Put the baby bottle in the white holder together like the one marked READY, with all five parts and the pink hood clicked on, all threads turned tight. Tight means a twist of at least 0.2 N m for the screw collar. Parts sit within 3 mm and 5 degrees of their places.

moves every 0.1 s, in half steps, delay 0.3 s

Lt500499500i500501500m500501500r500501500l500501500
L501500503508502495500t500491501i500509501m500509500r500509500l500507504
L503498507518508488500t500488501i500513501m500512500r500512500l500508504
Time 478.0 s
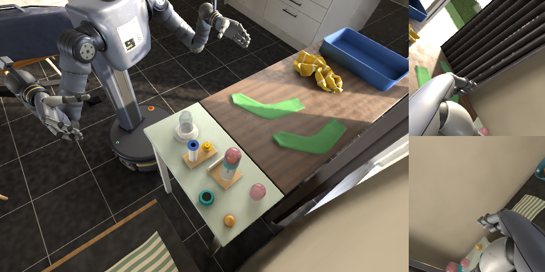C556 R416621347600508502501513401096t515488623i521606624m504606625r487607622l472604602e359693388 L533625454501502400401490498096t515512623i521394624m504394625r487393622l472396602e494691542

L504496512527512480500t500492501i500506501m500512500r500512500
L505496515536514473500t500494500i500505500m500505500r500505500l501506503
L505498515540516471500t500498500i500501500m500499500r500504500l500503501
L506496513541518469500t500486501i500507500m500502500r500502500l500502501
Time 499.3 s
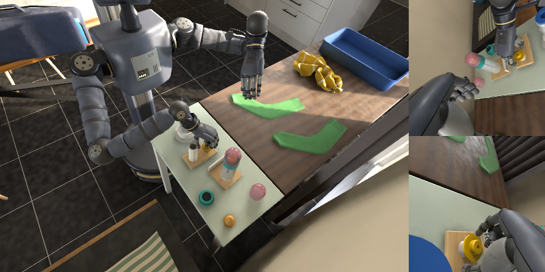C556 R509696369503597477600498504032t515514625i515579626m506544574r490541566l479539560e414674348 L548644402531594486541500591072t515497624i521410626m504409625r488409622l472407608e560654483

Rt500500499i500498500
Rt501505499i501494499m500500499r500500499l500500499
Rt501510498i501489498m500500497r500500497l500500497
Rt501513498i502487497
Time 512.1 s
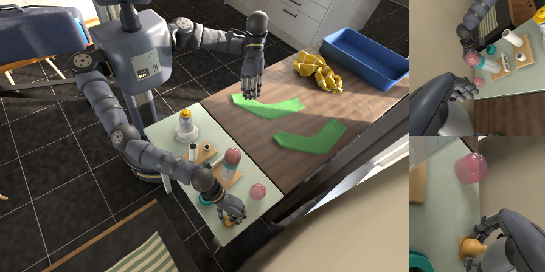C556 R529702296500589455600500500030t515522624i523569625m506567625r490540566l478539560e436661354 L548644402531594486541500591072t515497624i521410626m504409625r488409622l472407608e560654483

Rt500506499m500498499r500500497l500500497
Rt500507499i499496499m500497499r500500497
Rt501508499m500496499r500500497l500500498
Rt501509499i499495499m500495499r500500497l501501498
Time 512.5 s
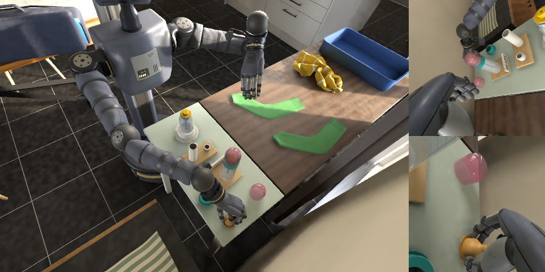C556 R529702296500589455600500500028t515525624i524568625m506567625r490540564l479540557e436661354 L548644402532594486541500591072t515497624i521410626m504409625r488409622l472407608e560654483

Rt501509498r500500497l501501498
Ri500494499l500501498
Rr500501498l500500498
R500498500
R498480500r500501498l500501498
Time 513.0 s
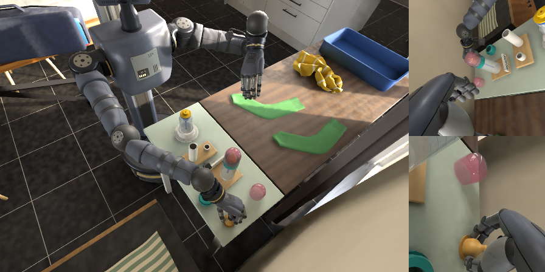C556 R529702296500589455600500500028t515525624i523568625m507567625r490540560l479540554e436661354 L548644402531594486541500591072t515497624i521410626m504409625r488409622l472407608e560654483

R495458505t501510498r500501499
R481446521498498500500m499495498
R465444538500494500500r499501499
R448454554500494500500t501511498r499501499
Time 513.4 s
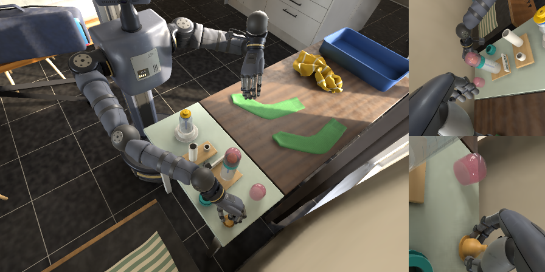C556 R529700296500589455600500500027t515525624i524568625m507567625r490541557l479541552e436661354 L548644402531594486541500591072t515497624i521410626m504409625r488409622l472407608e560654483

R437460568500492500500t501512497i499493498m500494498r499501499
R431466575502492500500e416510470
R431464575502492500500r500501500
R433464578502492500500
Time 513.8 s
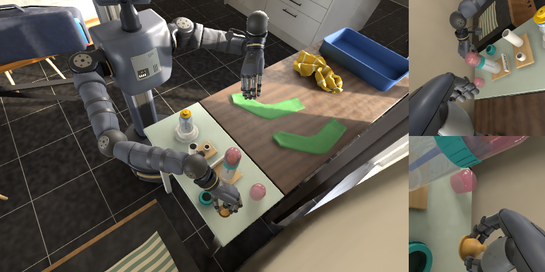C556 R524690302502589454600500503027t515525624i524568625m506566625r490542556l478542551e424662348 L548644402531594486541500591072t515497624i521410626m504409625r488409622l472407608e560654483

R436464579502492500500
R442464582502492502500
R449462585502492502500
R455462589502492500500
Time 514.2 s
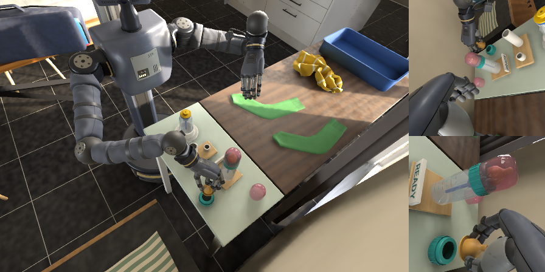C556 R507681321505589454600499510027t515525624i524567625m506566625r490543556l478542551e407664342 L548644402531594486541500591072t515497624i521410626m504409625r488409622l472407608e560654483

R460462592502490500500
R466462593502490502500
R472462594502492502500
R479462598502492500500
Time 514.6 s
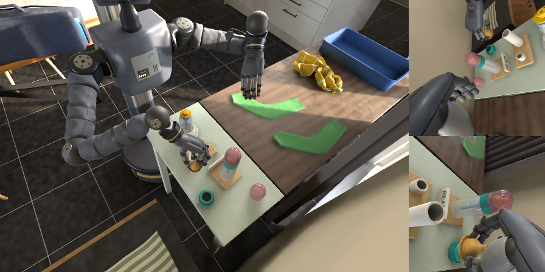C556 R497674337508589454599499515027t515525624i524567625m506566625r490543556l478542551e398663341 L548644402531594486541500591072t515497624i521410626m504409625r488409622l472407608e560654483

R485462601502492500500
R489464600502492500500
R490464598500492500500
R491466592500492500500
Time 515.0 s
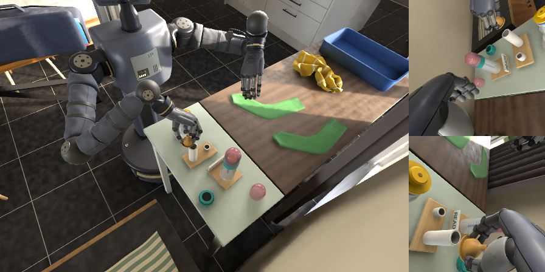C556 R489665358510589455598500522027t515525624i524567625m506566625r490543556l478542551e401660340 L548644402531594486541500591072t515497624i521410626m504409625r488409622l472407608e560654483

R493474582502492502500e553460511
R494492566502494502500e533462507
R494512550500496500500e516474503
R496528528e502494500
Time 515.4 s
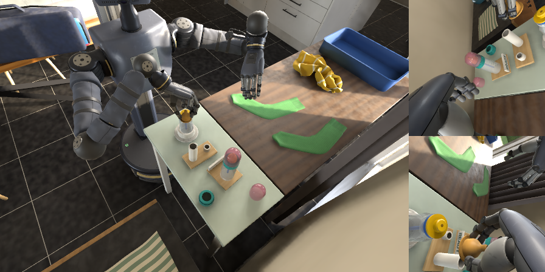C556 R487657380514589456596499528027t515525624i524567625m506566625r490543556l478542551e414653342 L548644402532594486541500591072t515497624i521410626m504409625r488409622l472407608e560654483

R498534510
R500522500
hold
hold
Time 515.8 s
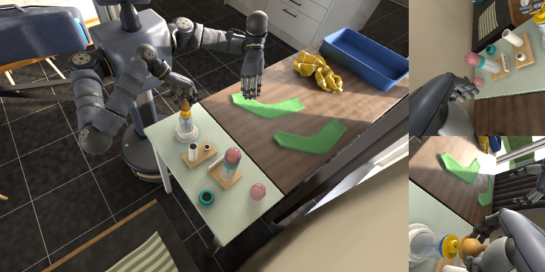C556 R486658393515589456595500532027t515525624i524567625m506566625r490543556l478542551e418647343 L548644403532594486541500591072t515497624i521410626m504409625r488409622l472407608e560654483

hold
R498510500506500499500
R498518500510500500500
R498518500
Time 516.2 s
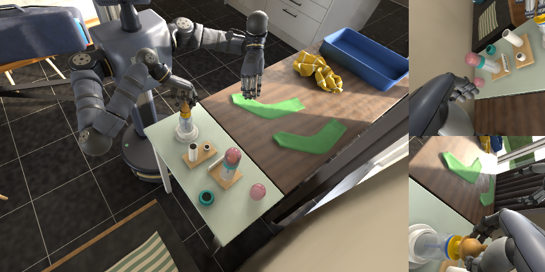C556 R486661393515589457595500532027t515525624i524567625m506566625r490543556l478542551e418649343 L548644402531594486541500591072t515497624i521410626m504409625r488409622l472407608e560654483

R500516500
R500512502
R500510500
R500510500
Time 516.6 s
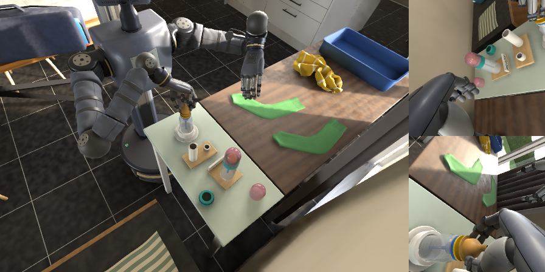C556 R485664393515591461595498532027t515525624i524567625m506566625r490543556l478542551e416652343 L548644402532594486541500591072t515497624i521410626m504409625r488409622l472407608e560654483

R500508500
hold
hold
hold
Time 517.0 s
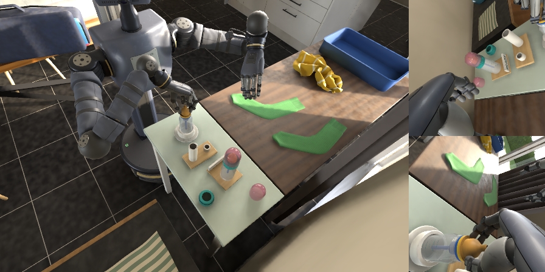C556 R485667394515591461595498532027t515525624i524567625m506566625r490543556l478542551e415654343 L548644402531594486541500591072t515497624i521410626m504409625r488409622l472407608e560654483

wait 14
Ri498492498
hold
hold
hold
hold
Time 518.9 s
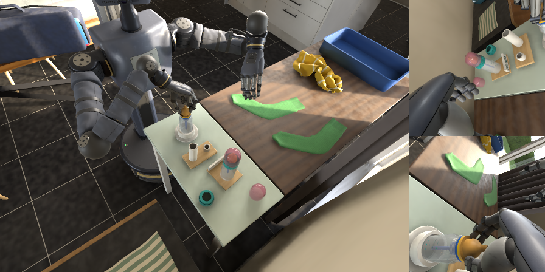C556 R485667394515591461595498532027t515525624i524567625m506566625r490543556l478542551e415654343 L548644402532594486541500591072t515497624i521410626m504409625r488409622l472407608e560654483

Lt500501500i500498500
Lt500505500i501494500m500496500r500511499l501504501
Lt500510500i502489499m501491500r500533488l503525502
Lt500513499i502490499m502487500r502547465l507549486
Lt500510499i502491499m502489500r503536451l506547463
Lm501493500r502516463l502526455
Ll501504468
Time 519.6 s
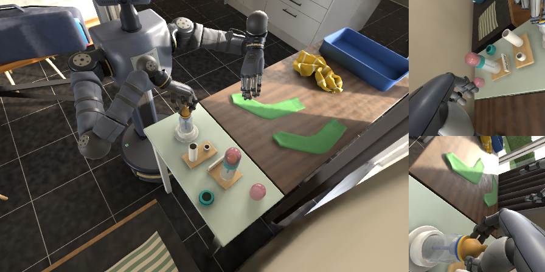C556 R485667394515591461595498532027t515525624i523567625m506566625r490543556l478542551e415654343 L548644402532594486541500591079t515500624i522405626m504407625r487416621l473410609e560654483

Ll501499488
Lr500500498
Lr500500498l500500498
Lr500500498l500499497
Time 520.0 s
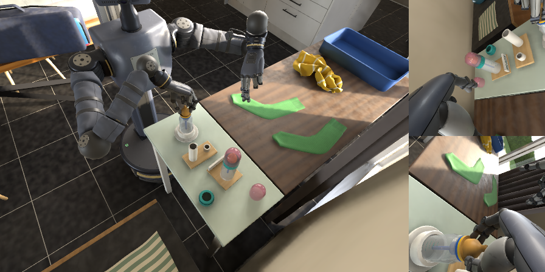C556 R485667394515591461595498532027t515525624i523567625m506566625r490543556l478542551e415654343 L548644402532594486541500591096t515512623i524394624m506394626r490460571l478463568e560654483

Lr500500498l500499498
hold
Lr500499499
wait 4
Rt500509499i499494499m500496499 Lt500491501i500507501m500504499
R500500500t500503500i500498500m500499500 L499500496t500484501i500515501m500512499
Rt500499500i500501500m500501500 L489502475502494502500t500485501i500514501m500512500
R500496500t500498500i500502500m500502500 L477502452501488506500t500495500i500504500m500512500
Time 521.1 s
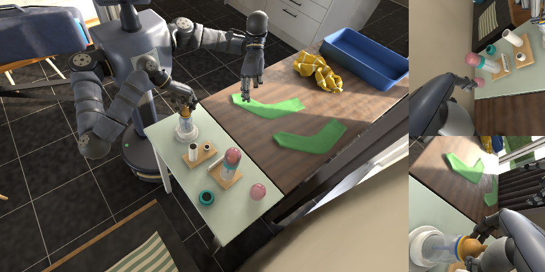C556 R485667394515591461595498532027t515525624i523567625m506566625r490543556l478542551e415654343 L548644402532594486541500591096t515512623i524395624m506394626r490460567l479461560e560654483

R498480498t500497500i500504500m500503500 L469504432502486509500t500497500i500503500m500506500
R498460498t500496500i500504500m500504500 L464504419502482509500t500497500i500499500m501500500
R499442496504502499500t500489500i500512500m500513500r500498503l500498504 L461504412502480509500t500491500i500503500m500501500r500500499l500500499
R497436493511504496500t500482500i500519500m500520500r500497504l500499503 L459504412502480509500t500499500i500502500m500502500l501500500
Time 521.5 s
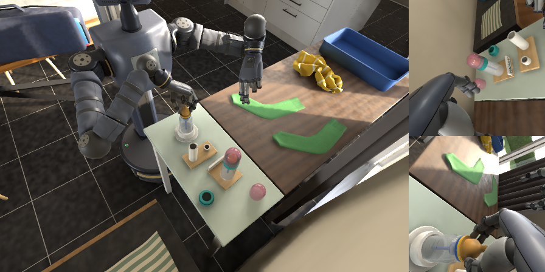C556 R485666394515591461595499532031t515522624i523569625m506568625r490543556l478542551e415654343 L545644395529595489535500594073t515497624i524408626m506409625r490460567l479461560e559653477

R492454488521510496500t500480500i500521500m500522500r500498506l501498506 L460504410502480511500t500496500m500504500l500500499
R488478481529514496500l501499504 L458504407502480511500t500504500m500501500l500500501
R488494479534514495500l500500503 L458506407502480511500
R488502479534514495500r500500502l500500502 L460506408502478509500
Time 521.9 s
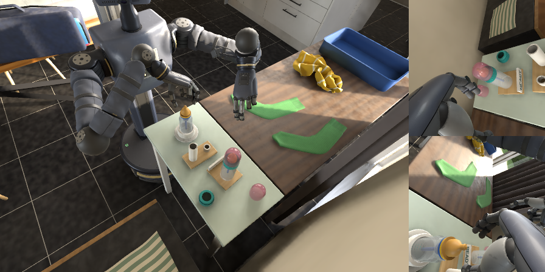C556 R485654393515593466595495529062t515508625i523586626m506585626r490540560l478540554e416648343 L536646376523597495521500598066t515492624i524411626m506411625r490460566l479461559e554650459

R488506479534514495500r500500502 L460506410502478509500
R488506481534514495500r500500502 L460504410500480510500
R488508481534516495500r500500502l501500501 L460504410500480510500
R488508481532516494500 L462504410502480511500
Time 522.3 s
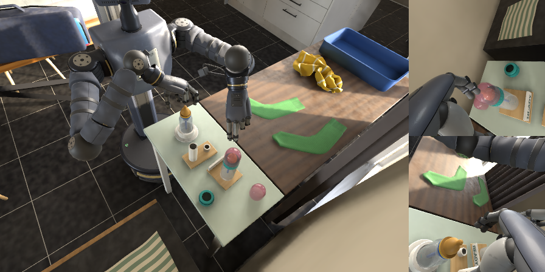C556 R483653390516598486598487518082t515498624i523595626m506595626r490540563l478540558e409654341 L528647358516599501507498600068t515495624i524411626m506411625r490460566l479461560e545646442

R488508479531514496500 L460506410502480511500
R488508481533514497500 L460514410500480508500e419450448
R488510481534514495500 L462530416500480508500e419448456
R488510481534514495500 L471546426500482508500e416462464
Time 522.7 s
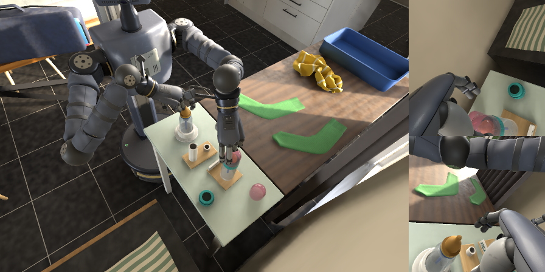C556 R480655386520597512598480500083t515498624i523595626m506595626r490540566l479539559e398663341 L517648336507600505489496599069t515495624i524411626m506411625r490460566l479461560e530640426

R488510481534514495500 L479568446499488506500e444492476
R488510481532516494500 L489582467497492504500e482516488
R490512481532516494500 L497586485e511528498
R489512483534514495500 L503578496e524532503
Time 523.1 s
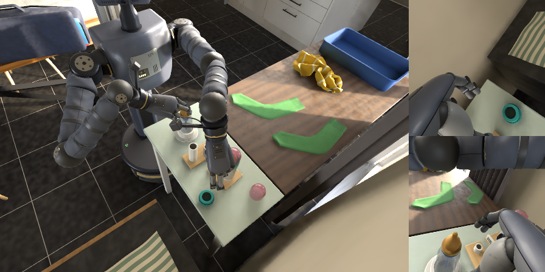C556 R477656382526590534596479484083t515498624i523595626m506595626r490540566l479539559e388671343 L509656319500600507476493597069t515495624i524411626m506411625r490460566l479461560e511630416

R487514483534514495500 L502570500
R486516481533514497500 L500558500
R485518483533514497500 L500548500
R487520483532514494500 L500538502
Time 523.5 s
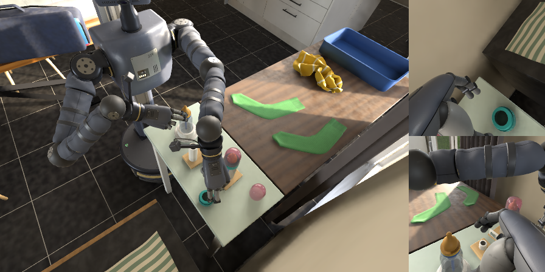C556 R475658379533580550593480469083t515498624i523595626m506595626r490540566l479539559e377679347 L508673316499600507474493596069t515495624i524411626m506411625r490460566l479461560e510635415

R487524483532514494500 L500520502
R487526483532514494500
R489530485531514496500 L500498500
R488534487527512498500
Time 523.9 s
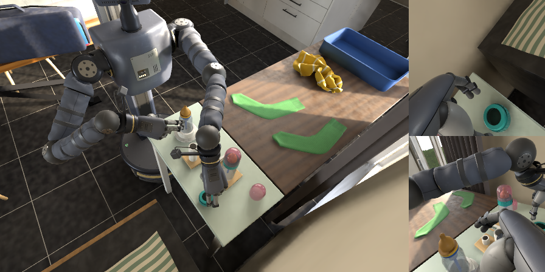C556 R472662375544561566588488454083t515498624i523595626m506595626r490540566l479539559e367685353 L508684316499600506474493596069t515495624i524411626m506411625r490460566l479461560e513641416

R490540490523510497500
R493544492519508496500
R497544495513506499500
R498538498
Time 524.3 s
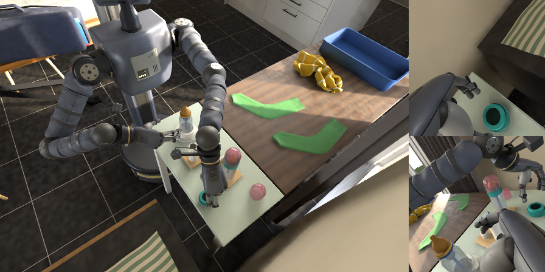C556 R470669372552544573582497443083t515498624i523595626m506595626r490540566l479539559e357691361 L508684316498600506474493596069t515495624i524411626m506411625r490460566l479461560e513642416

R500522500
R500506502500500500500
hold
R500500500
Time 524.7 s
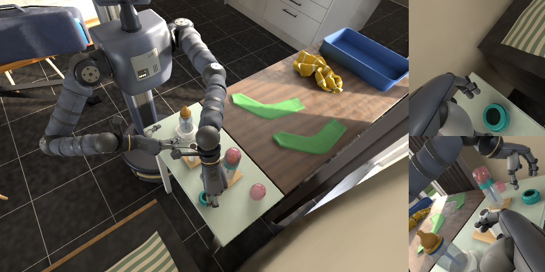C556 R469677371555537575580501440083t515498624i523595626m506595626r490540566l479539559e353695367 L508684316498600506474493596069t515495624i524411626m506411625r490460566l479461560e513642416

L500502500
L502518500502500500500
L502536500
L500544500
L500542500
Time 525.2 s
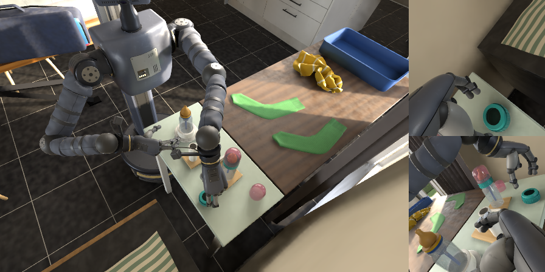C556 R469677371555537575580501440083t515498624i523595626m506595626r490540566l479539559e352695368 L508684316498600506474493596069t515495624i524411626m506411625r490460566l479461560e513642416

L502538500
L502534502
L500528500
L500526500
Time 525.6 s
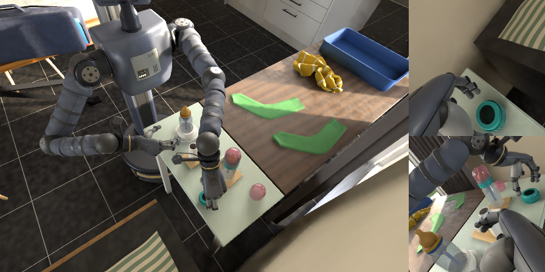C556 R469678371555537575580501440083t515498624i523595626m506595626r490540566l479539559e352695368 L508693316498600507474493596069t515495624i524411626m506411625r490460566l479461560e513646416

L500522500
L500516500
L500508502
L500502502
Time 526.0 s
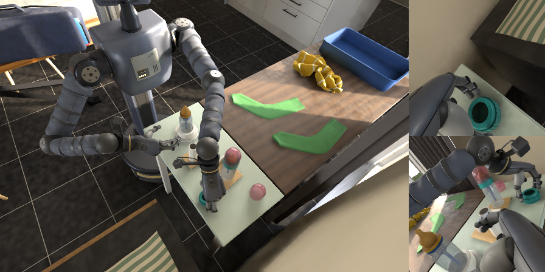C556 R469677371555537575580501440083t515498624i523595626m506595626r490540566l479539559e352695368 L508699316498600507474492596069t515495624i524411626m506411625r490460566l479461560e513650416

hold
hold
L500498500t500495500i500504500m500505500
L500498500498498502500
